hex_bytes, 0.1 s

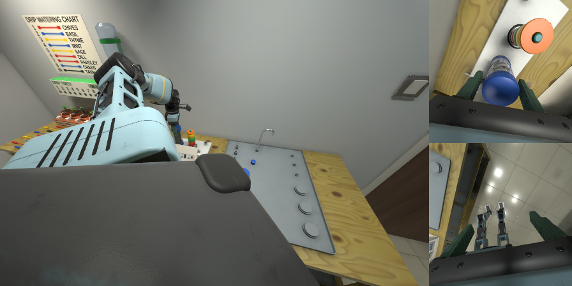R 293 260 -139, 0 100 0, 41 0 -91, 110. L -222 476 693, -1 100 0, 8 0 -100, 68. Base. Head 66 39. Camera 608, 0 63 77, 100 0 0

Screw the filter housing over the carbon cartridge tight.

8008008008008008000008008008008018007F7942800800800800800
